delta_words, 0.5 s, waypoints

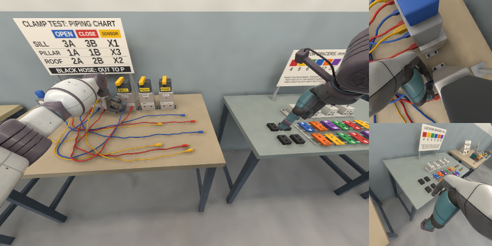R 363 273 340, -18 98 13, 83 7 56, 60, tips 22 3 153, 21 113 154, 9 54 92. L -418 502 743, 66 71 25, 73 -68 0, 1, tips 22 -40 134, 27 -66 137, 9 -56 79. Base. Head -4 40. Camera 532, 0 64 77, 100 0 0

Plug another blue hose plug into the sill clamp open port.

R down 1 away 2 tipaway 0 open 1t500500500i500500500m500500500 L away 5 tipaway 0 close 1t499501500i500501500m500500501 B500500500
